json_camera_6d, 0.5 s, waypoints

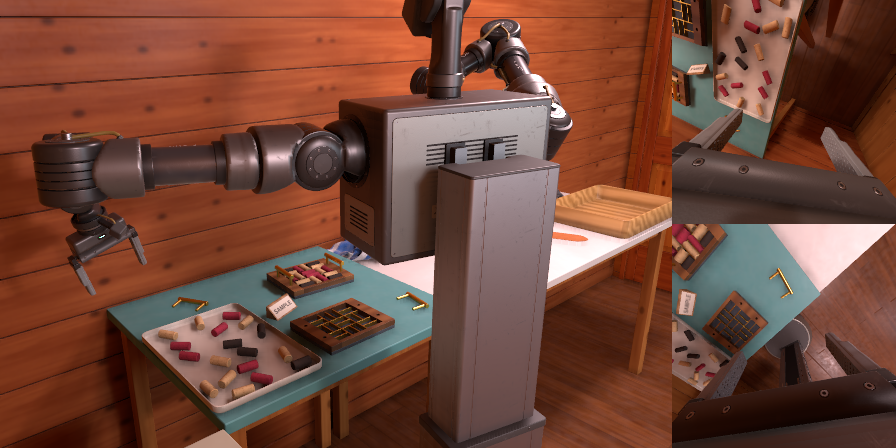R 225 -72 1518, 1 95 31, 99 -6 16, 110. L -467 105 1240, 17 82 55, -71 49 -51, 110. Base. Camera 766, -1 -95 -32
{"right": {"position": [0.225, -0.072, 1.518], "rotation": [-0.169, -0.308, 0.936, 0.986, -0.063, 0.157], "gripper": 0.110}, "left": {"position": [-0.467, 0.105, 1.240], "rotation": [0.687, 0.300, -0.662, -0.707, 0.486, -0.513], "gripper": 0.110}, "base": [0.000, 0.000, 0.000]}

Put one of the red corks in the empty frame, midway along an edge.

{"right": {"position": [0.226, -0.072, 1.519], "rotation": [-0.169, -0.308, 0.936, 0.986, -0.064, 0.156], "gripper": 0.110}, "left": {"position": [-0.431, 0.203, 1.309], "rotation": [0.526, 0.311, -0.791, -0.819, 0.434, -0.374], "gripper": 0.110}, "base": [0.000, 0.000, -0.001]}
